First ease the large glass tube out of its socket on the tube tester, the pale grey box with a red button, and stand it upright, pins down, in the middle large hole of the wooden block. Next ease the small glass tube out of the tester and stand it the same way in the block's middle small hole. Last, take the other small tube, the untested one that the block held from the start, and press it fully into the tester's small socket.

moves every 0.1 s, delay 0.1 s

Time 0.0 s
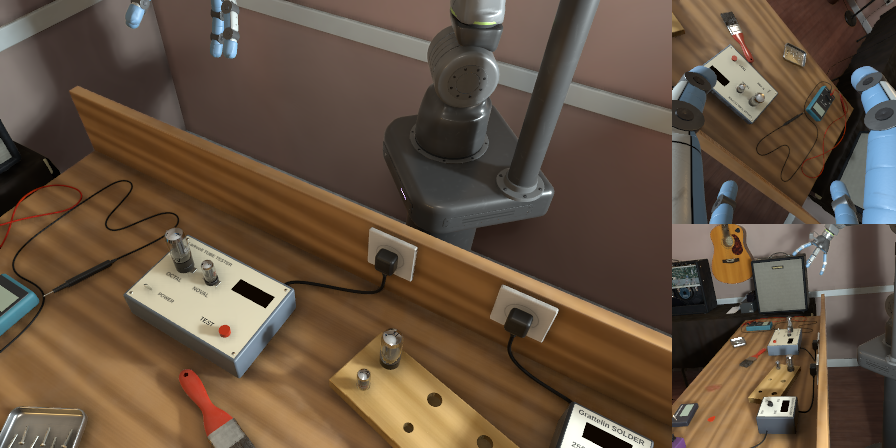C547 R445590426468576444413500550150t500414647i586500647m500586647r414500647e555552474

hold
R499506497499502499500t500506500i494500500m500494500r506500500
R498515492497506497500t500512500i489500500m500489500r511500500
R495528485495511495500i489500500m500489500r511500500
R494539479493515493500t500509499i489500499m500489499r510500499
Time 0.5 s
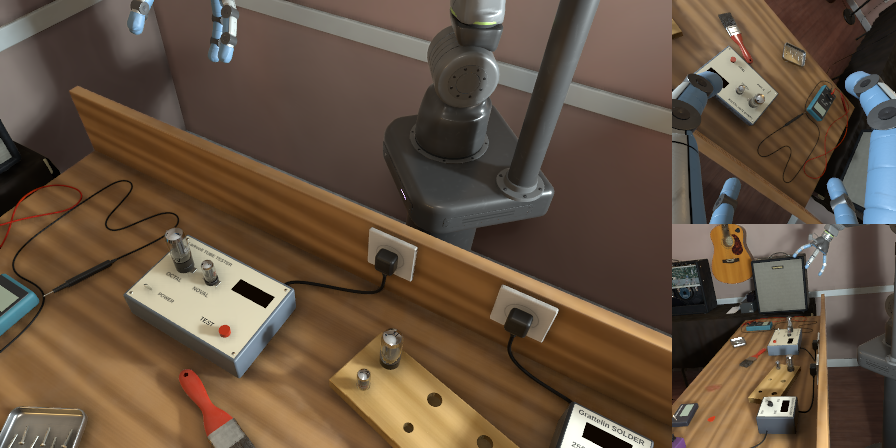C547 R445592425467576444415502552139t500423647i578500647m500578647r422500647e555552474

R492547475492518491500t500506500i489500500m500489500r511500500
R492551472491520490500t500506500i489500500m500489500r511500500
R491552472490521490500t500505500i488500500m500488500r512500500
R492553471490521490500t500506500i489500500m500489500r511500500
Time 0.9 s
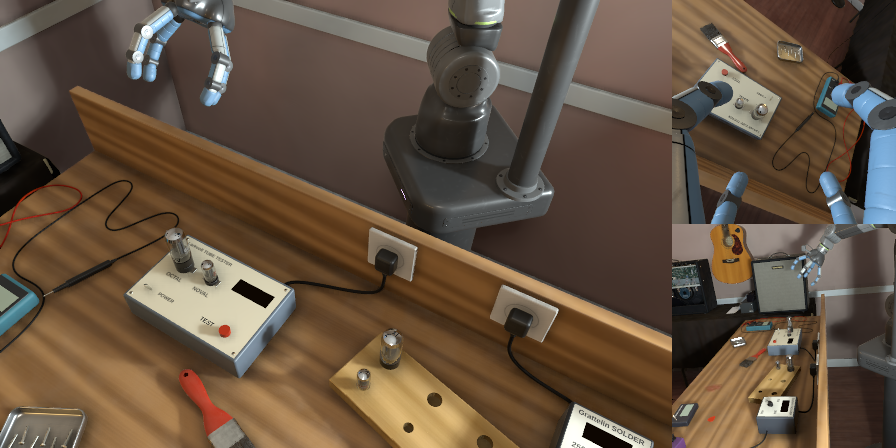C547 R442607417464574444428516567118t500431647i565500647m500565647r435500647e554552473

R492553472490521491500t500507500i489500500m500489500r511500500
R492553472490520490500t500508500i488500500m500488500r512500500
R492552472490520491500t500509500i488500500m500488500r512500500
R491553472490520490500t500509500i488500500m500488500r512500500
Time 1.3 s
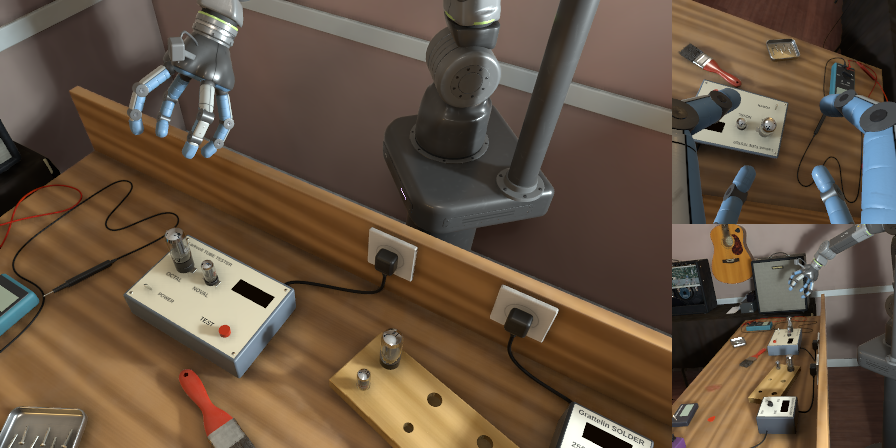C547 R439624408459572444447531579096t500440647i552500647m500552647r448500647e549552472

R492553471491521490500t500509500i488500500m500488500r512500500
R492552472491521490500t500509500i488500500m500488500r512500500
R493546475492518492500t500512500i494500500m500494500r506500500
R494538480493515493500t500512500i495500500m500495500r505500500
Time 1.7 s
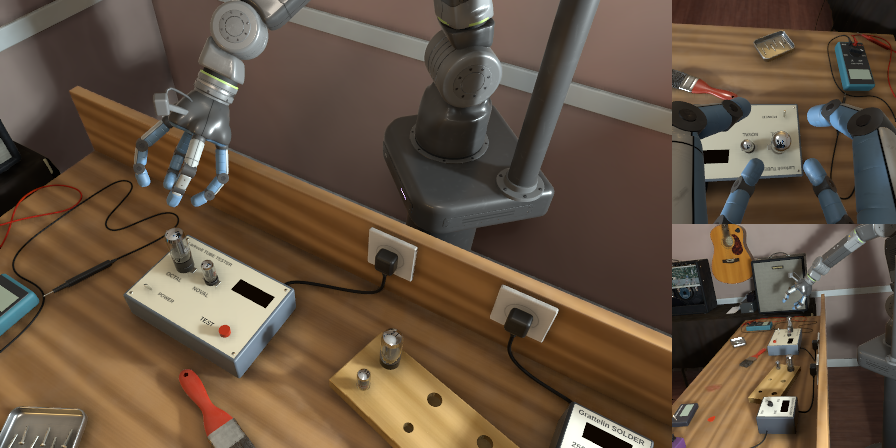C547 R436641399454571447470544585072t500451647i538500647m500538647r461500647e539554470

R496525486495510496500t500512500
R498514493t500506499i488500497m500488497r512500497
Rt500521492i467500485m500467485r533500485
Rt500504499i496500499m500496499r504500499
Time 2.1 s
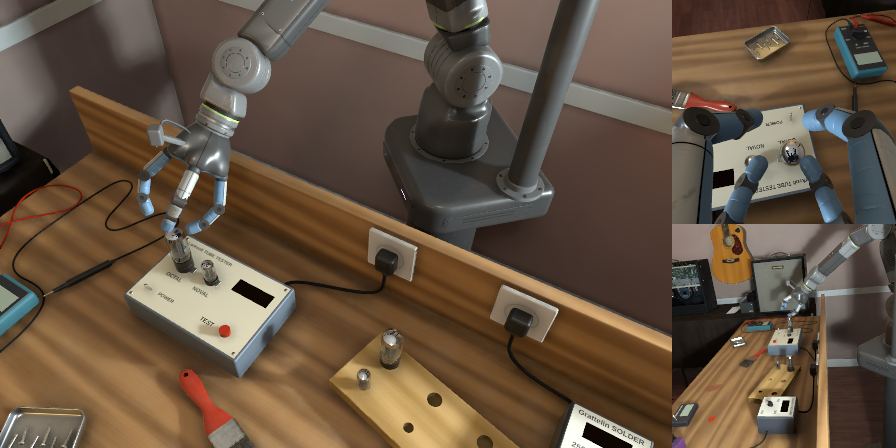C547 R435649395452571448482550585052t500463646i531500646m500531646r469500646e532556467

Rt500499502i510500503m500510503r491500503
Rt500491504
R500501500i512500503m500512503
R499506503500500499500
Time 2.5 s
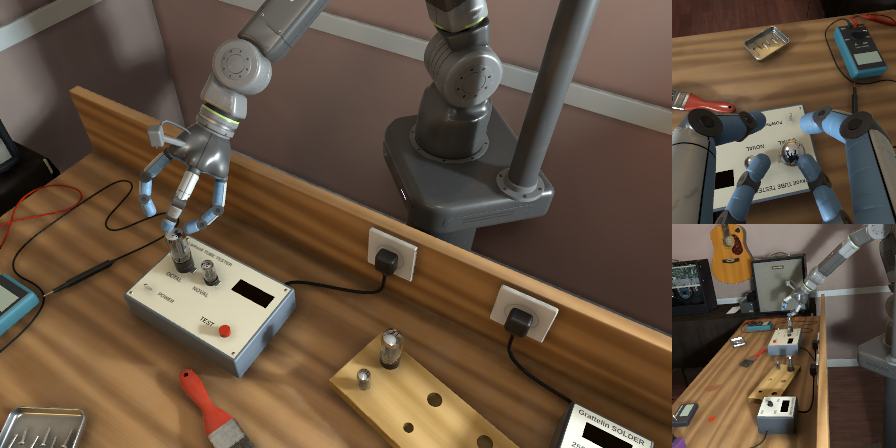C547 R435649395452570448482550585051t500466647i533500646m500533646r468500646e532556467

R497513507
R497523508
R497531506
R499536502
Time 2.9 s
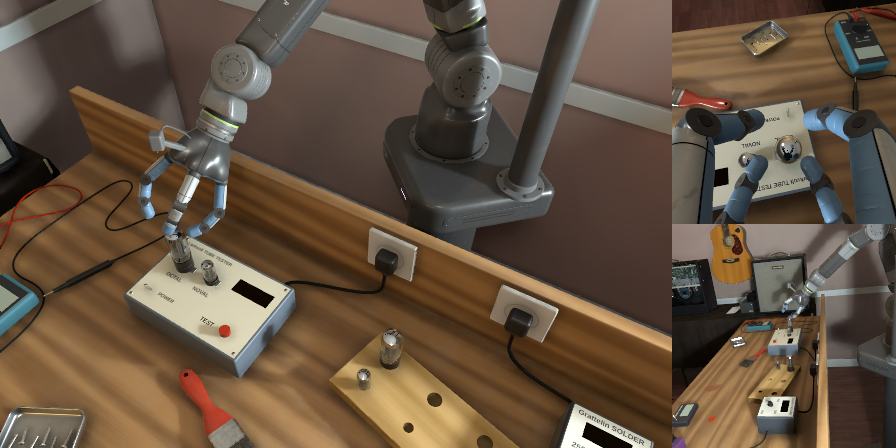C547 R434653396452571448482550585054t500465647i535500646m500535646r466500647e530557468

R499538501t500502500i498500500m500498500r502500500
R500533501t500505500i495500500m500495500r505500500
R501527501
R501516500t500505500i495500500m500495500r505500500
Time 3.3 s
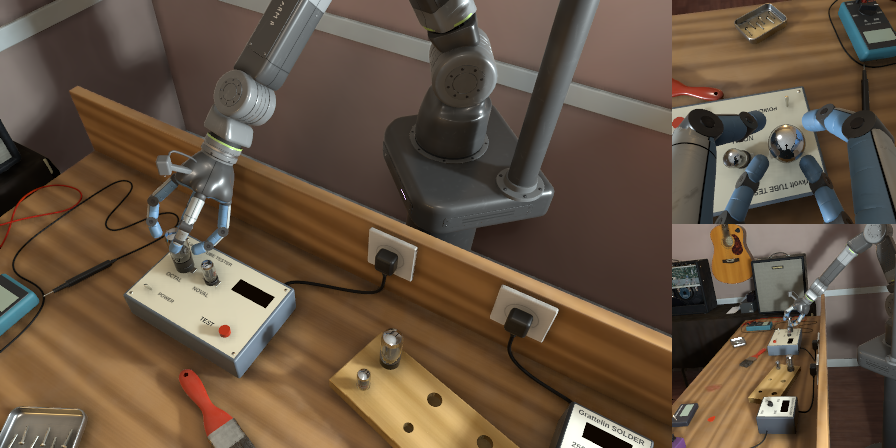C547 R434665397452571448482550585049t500468647i533500646m500533646r468500647e520561473

R500508500t500505500i495500500m500495500r505500500
Rt500505500i495500500m500495500r505500500
Rt500505500i501500500m500495500r505500500
Rt500505500i501500500m500501500r505500500
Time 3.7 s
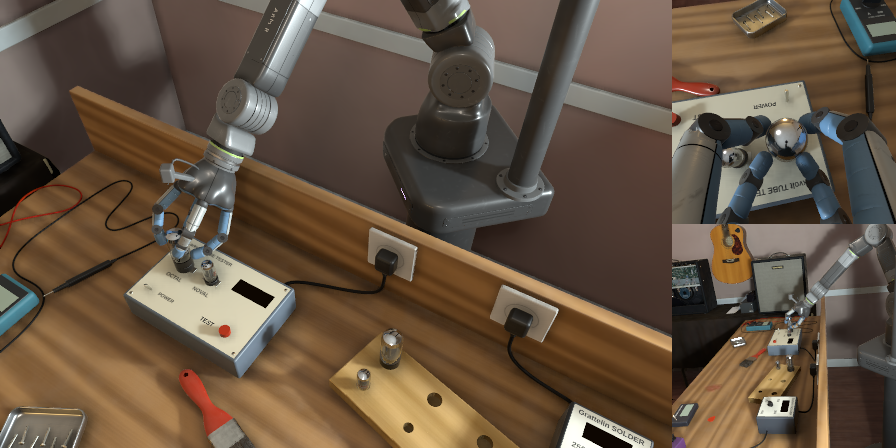C547 R434668397452571448482550585039t500474647i529500647m500528647r474500647e514565479

Rt500501500r505500500
Rt500499500r503500500
Rt500506498i490500497m500489497r508500497
Rt500511495i483500493m500482493r515500492
Rt500512495i482500493m500481493r517500492
Rr516501492
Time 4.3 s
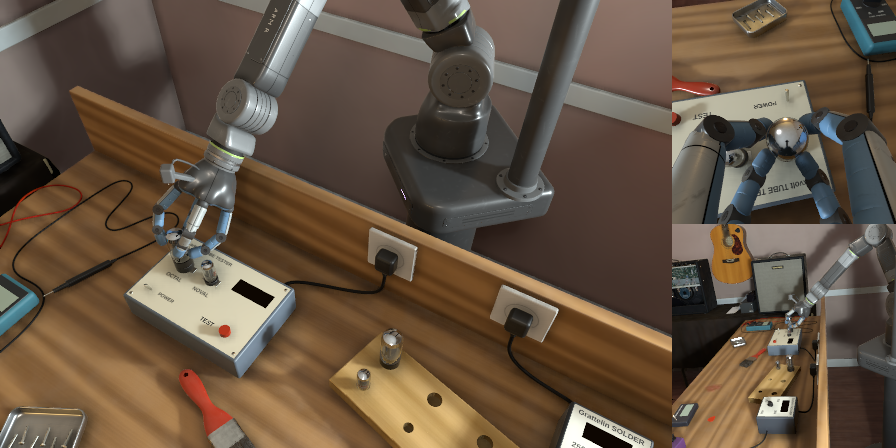C547 R434668397452571448482550585035t500476646i529500646m500527646r478499646e514565479

hold
Rr515502493
Rm499482493
hold
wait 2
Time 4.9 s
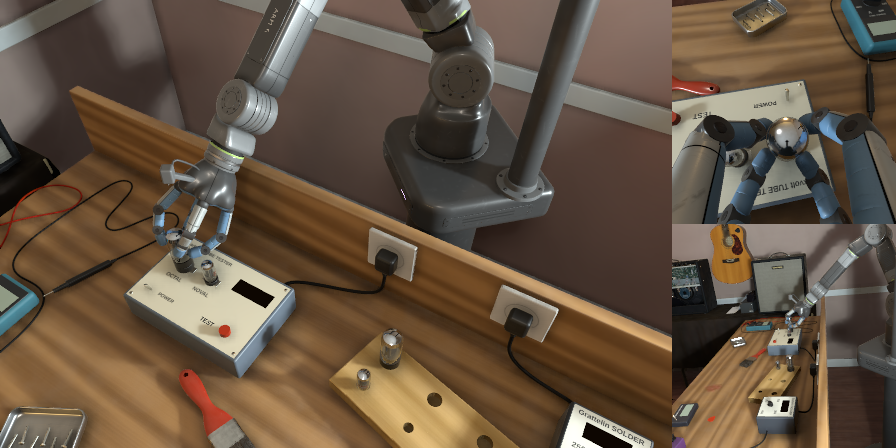C547 R434668397452571448482550585034t500477646i529500646m501527646r478499646e514564478

hold
R499498499i483500493r514503493
hold
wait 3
R499495499
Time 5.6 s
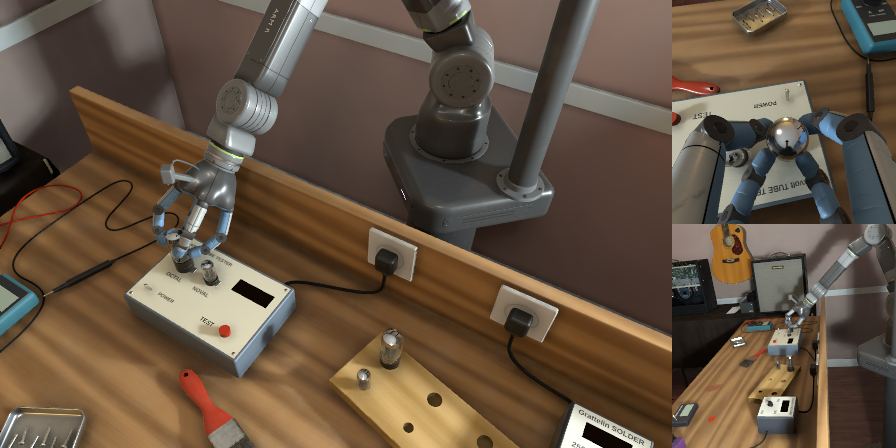C547 R434668397452571449482550585034t500477646i529500646m501527646r478499646e515564477

R499492499m498482492r514504493
R499489499t500511495i482500493m498480492r515504493
R499486499t500513494i480499491m499477490r517504492
R498484499t500514493i478498490m499475488r520503490
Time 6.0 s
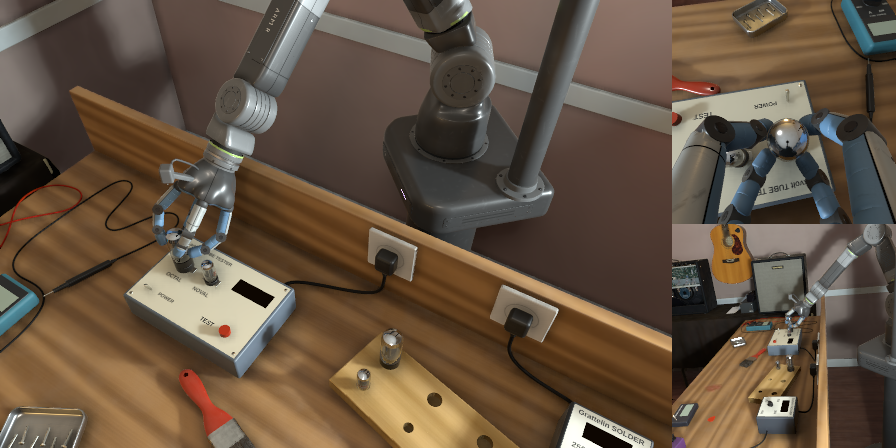C547 R434668397453572449483550585035t500477646i528501647m500528647r478500646e516563475

R498482500i477497489m500472487r521503490
R497481500t500514493i477498489m500474488r522500489
R499487500m501477489r520501489
R500493500t500508496i486498494m501489496r510500495
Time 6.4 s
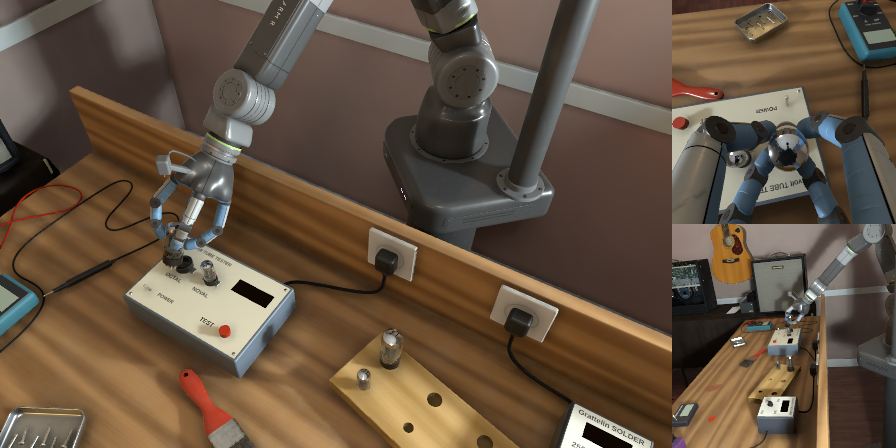C547 R434663397452571448482550585028t500479645i526502646m499523645r482500645e521561471

Ri486497494
R500498500
Rt500509496
hold
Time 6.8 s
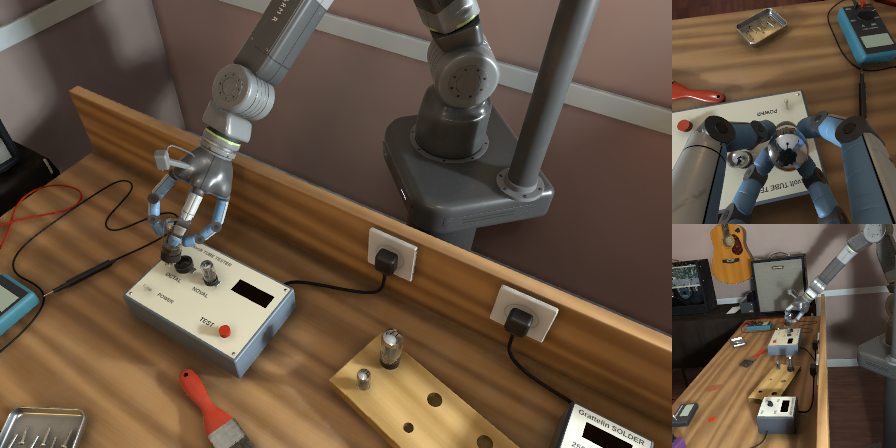C547 R433661397452571448482550585029t500479645i526502646m499523646r481499645e523560470

hold
hold
hold
R501502500i486496494m502489495
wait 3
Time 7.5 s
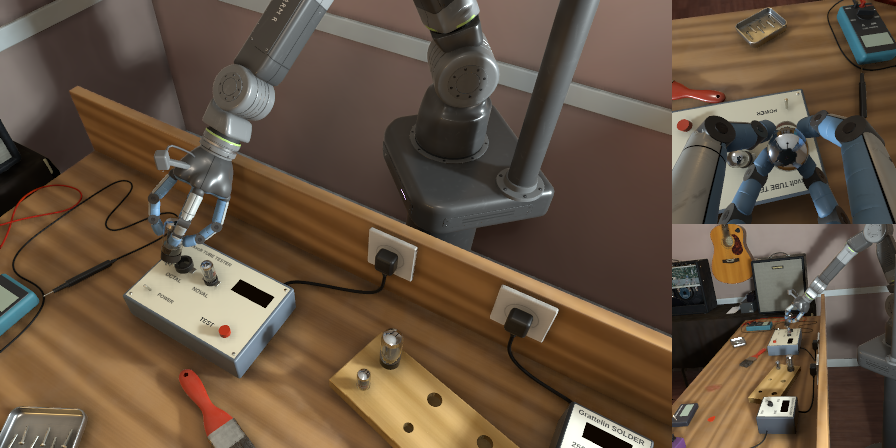C547 R434661397452571448482550585029t500479645i526501646m500523645r481499645e522560470

hold
R500490500
R501478499t500508496i487496494m501491496r509499495
R508463493499500501500i488495495m501492497r508499496
R518457485t500507497
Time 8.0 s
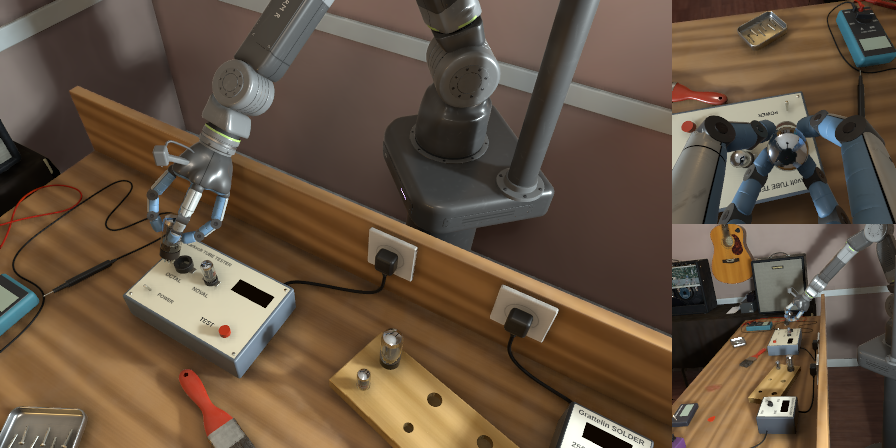C547 R434658396452571448482550585029t500479645i526501646m500523645r481499645e525559469

R533465472497499503500i489496495m501493498r507499497
R543479464495499504500t500509496i487496494m501492497r508499496
R538492469t500510495i485496493m501490496r510499495
R526498480497500503500t500511495i484496493m501488495r511499495
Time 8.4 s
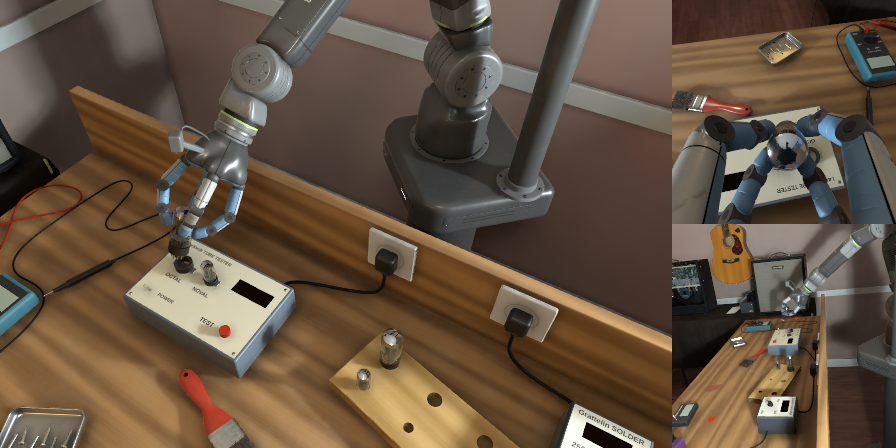C547 R444647388451567445480553583029t500478645i526500646m500523646r481499645e536555467

R514500489t500509496i487496495m501491497r509499496
R509500493t500507497i489496496m501495498r506499498
R508500493499499501500
R508500494
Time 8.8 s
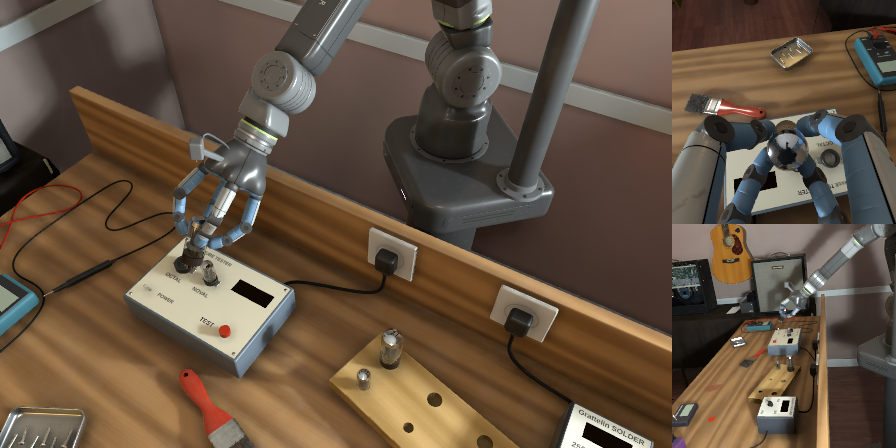C547 R449647384449565444479554582029t500478645i526500646m500523646r481499645e538555468

R508500494
R508501494
R508501494499500501500
R508501494
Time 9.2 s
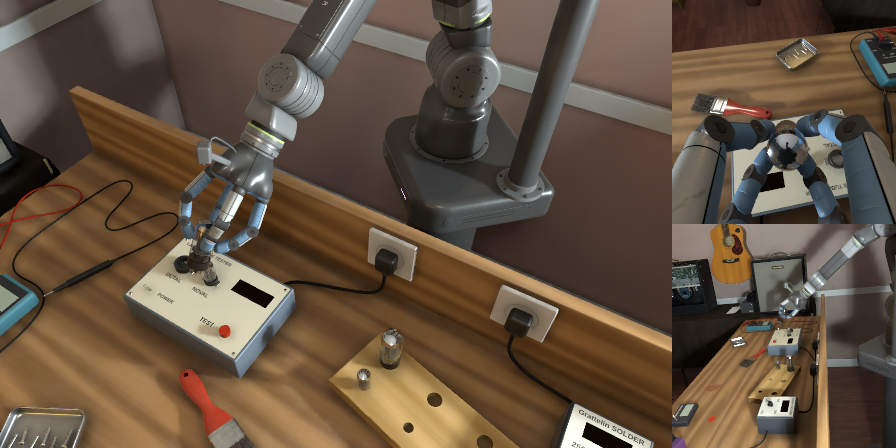C547 R452647381449565443478554581029t500478645i526500646m500523646r481499645e539554468

R508501494e505499496
R508501494499499501500e507499493
R508502494e510499490
R508502494499500502500e511499489
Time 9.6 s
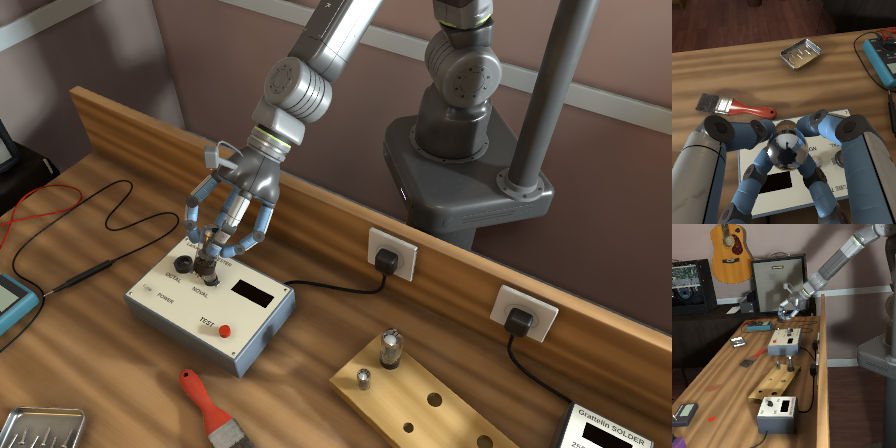C547 R454647379449565443478554581029t500478645i526500646m500523646r481499645e540554467

R507500494498500502500e512499489
R507499495t501508496i489495495m501495498r505499497e512499490
R507500495e511500490
R507501495e511500490
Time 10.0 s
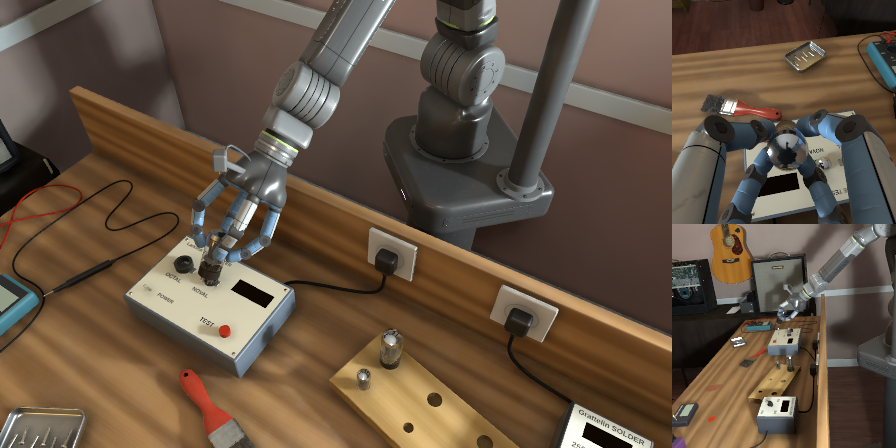C547 R456648378449563442477555580029t500478645i526500646m500523646r481499645e543554464

R507501495499500501500e511500490
R507499495e512500491
R507499496e512500491
R507500496e511500491
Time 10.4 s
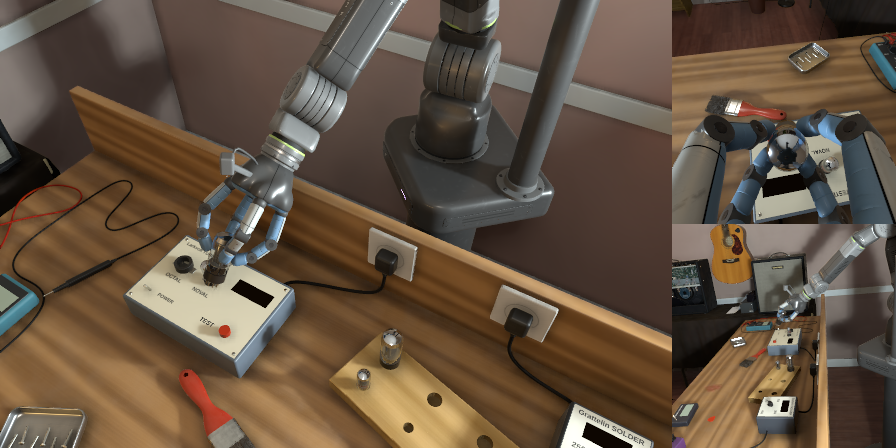C547 R459648376448562441476556579029t500478645i526500646m500524646r481498645e546554461

R507501496e510501491
R506500495499500501500e511501491
R506498495e511501492
R506499495e511501492
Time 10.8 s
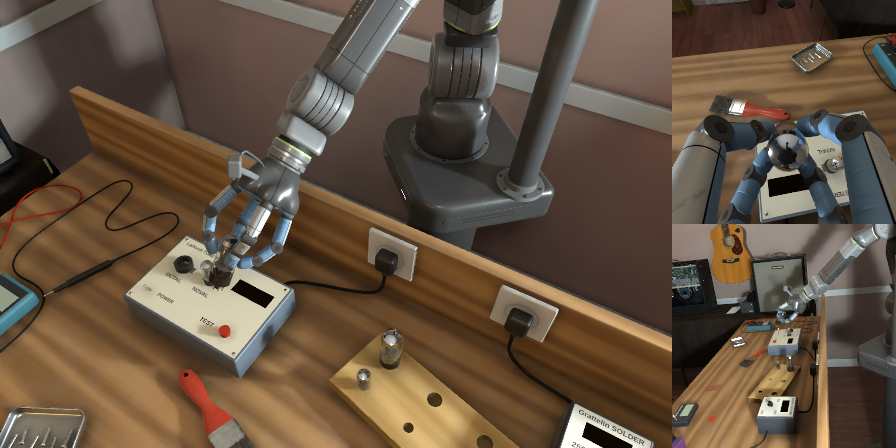C547 R461648375448561441476556579029t500478645i526500645m500524646r481498645e550554458

R507500496499500501500e510501493
R507500496t501509496i488496495m500496498r505498498e510501493
R507499496499500501500e510501493
R507499495e510501493
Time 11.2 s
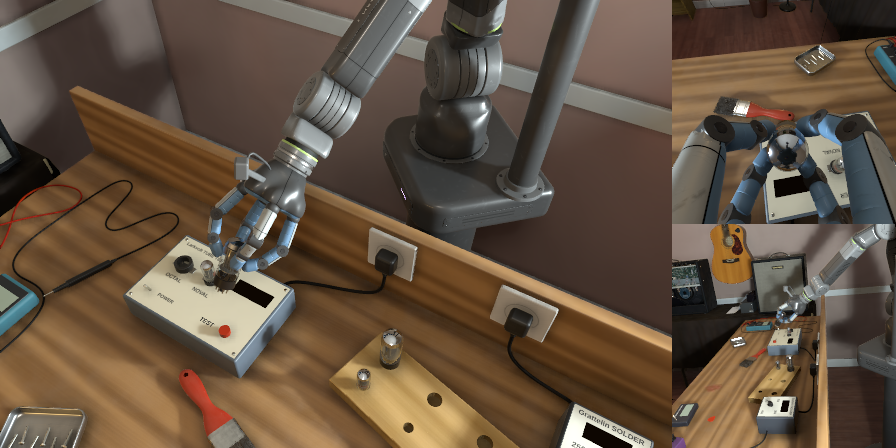C547 R463648373447560440475557579029t500478645i526500645m500524646r481498645e553554455

R507500495499500501500
R507500495
R506500495
R510500493500499501500e510502494
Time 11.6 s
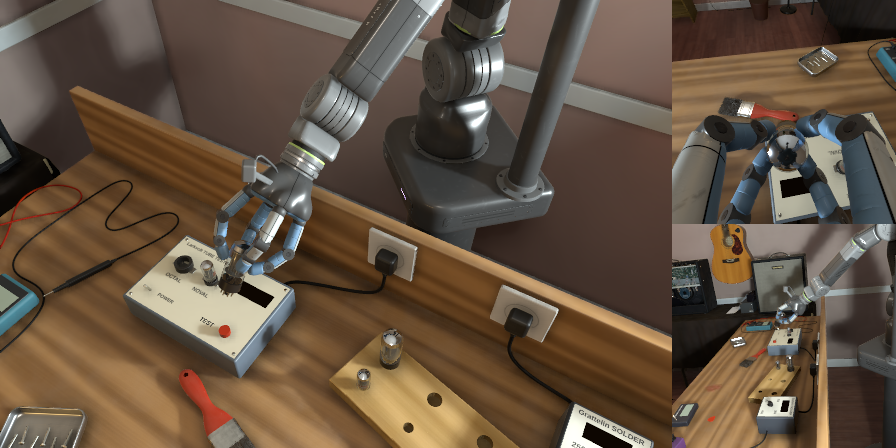C547 R465648372447559439475557578029t500479645i526500645m500524646r481498645e556555453

R526501485502498500500e518502495
R542501476503497498500e522501498
R546501474504497497500e515499506
R540501478505497496500e502497512
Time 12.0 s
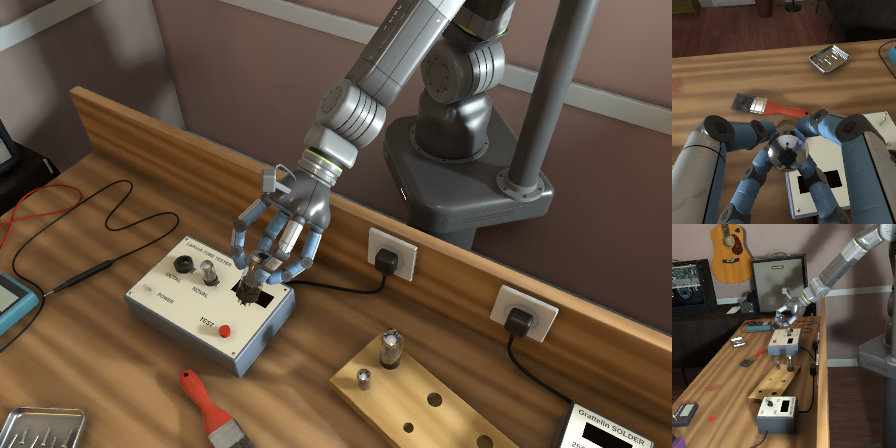C547 R474648367449561439473556579029t500479645i526500645m500524646r481498645e561555452

R534501482505497496500
R531500484505497496500
R529499486505497497500
R527498488505498497500
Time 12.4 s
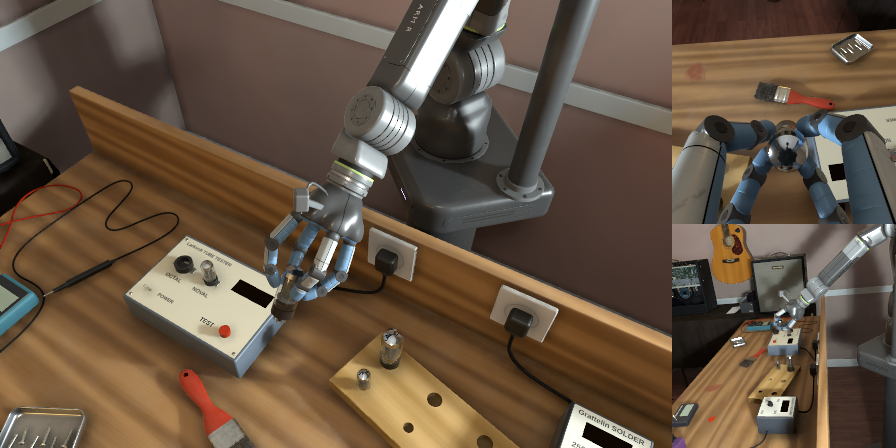C547 R485649360453566441473553581029t500479645i526500645m500524646r481498645e560554456

R527499489505498497500
R526500489504498497500
R527501489504497497500
R526501490504497497500i488495495m501495499r504500498e494500502
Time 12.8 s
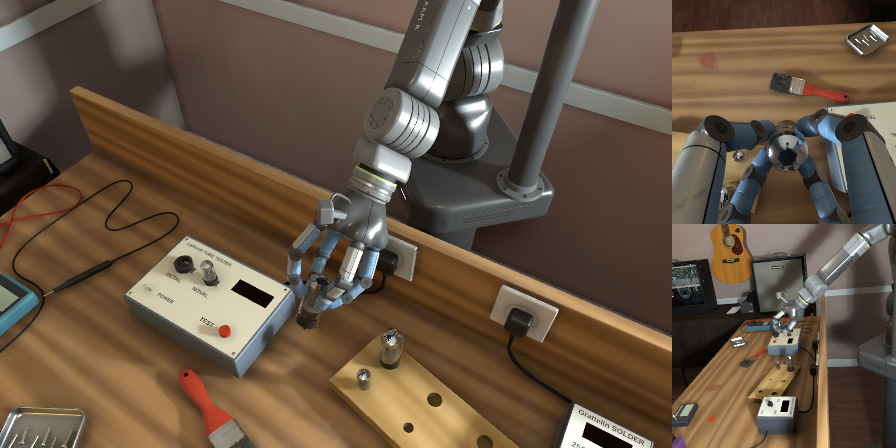C547 R493649357457571444473549583029t500479645i526500645m500524646r481498645e556553459

R525500490504497497500e492500502
R524500491504498497500e490500502
R524500490504498497500e491500501
R524500491504498497500e492501500
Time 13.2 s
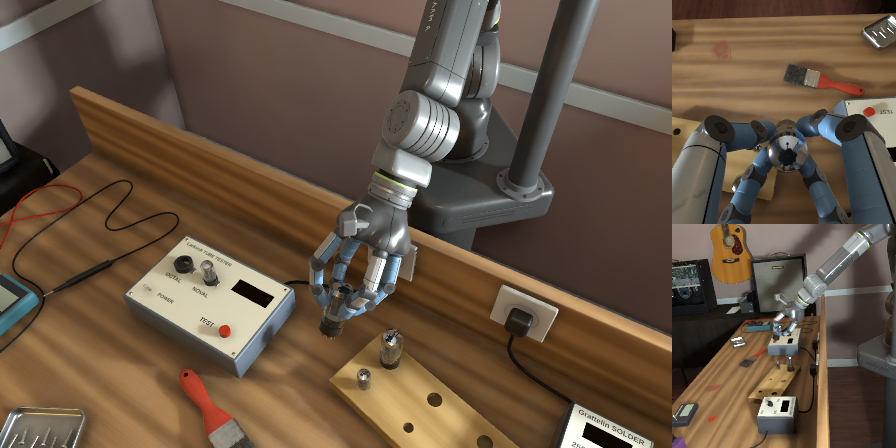C547 R501649354460574446472546584029t500479645i526500645m500524646r481498645e554553460

R524500491504498497500e492501498
R525500490504498497500e491501497
R531500488505497496500e489502495
R537500485506497495500e488503492
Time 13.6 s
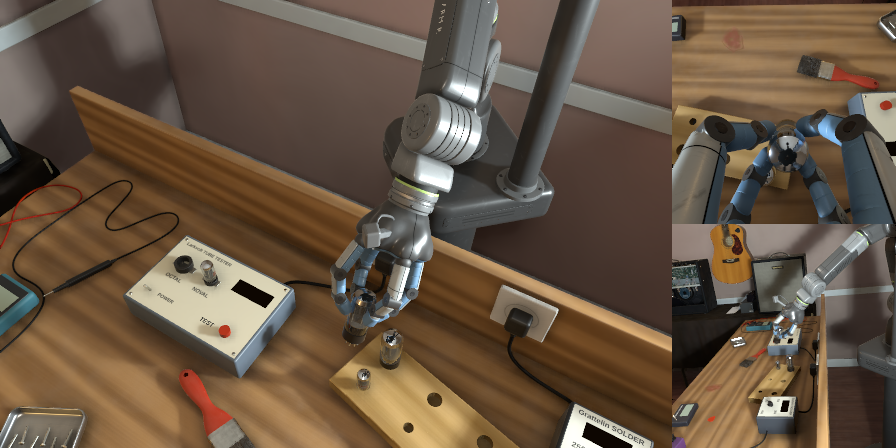C547 R509649351463578449472543586029t500479645i526500645m500524646r481498645e552554459

R543501483507496494500e486504489
R551504479508495494500e483506482
R557508477509495493500
R554519479508496494500
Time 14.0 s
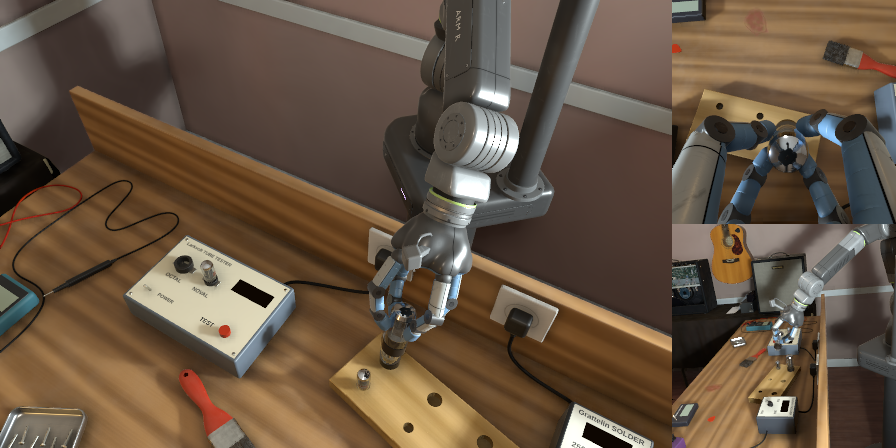C547 R523650345470584454471538588029t500479645i526500645m500524646r481498645e547555456

R543531483506497496500
R527543490
R514549495501499499500
R506546498
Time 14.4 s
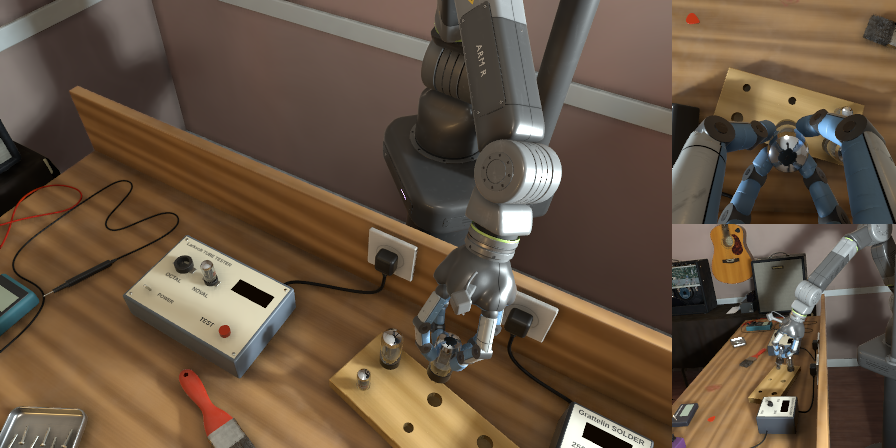C547 R536660340475588459470533589029t500479645i526500645m500524646r481498645e543559446

R503538500
R501524500
R500512500
R500504500
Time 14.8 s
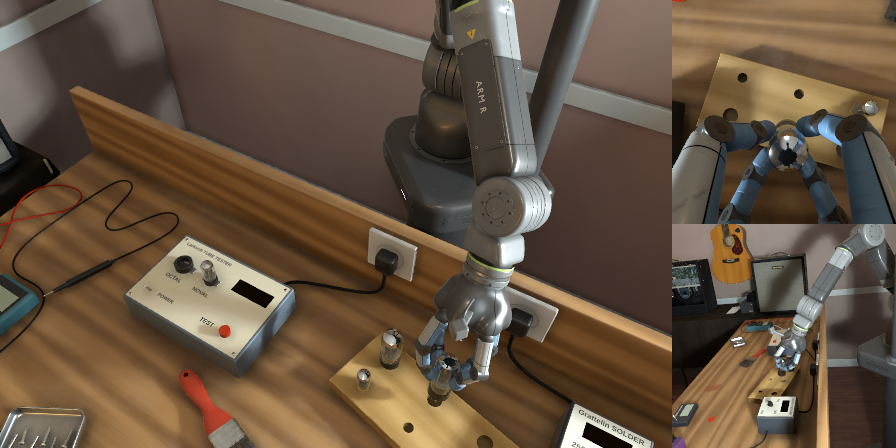C547 R537671340476588459470534589029t500479645i526500645m500524646r481498645e541562439

hold
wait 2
R500501500501500500500
R499503500502500499500
R499505500
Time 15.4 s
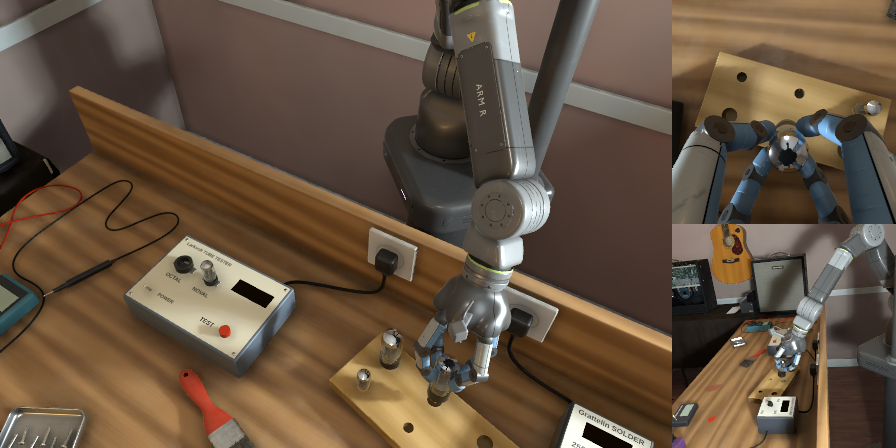C547 R537672340476588459470534589029t500479645i526500645m500524646r481498645e541562439

R498506500503500498500
R499506500503500498500
R498506500503500498500
R499506500503500499500
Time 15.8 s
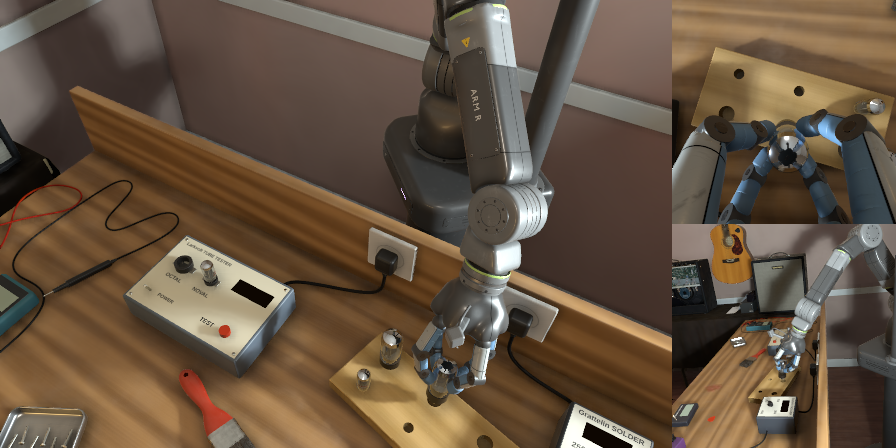C547 R536674340478589461470532590029t500479645i526500645m500524646r481498645e539564437

R499507500
R500506501t501508496i488496495m501494497r504499499
R501504502
R502503503
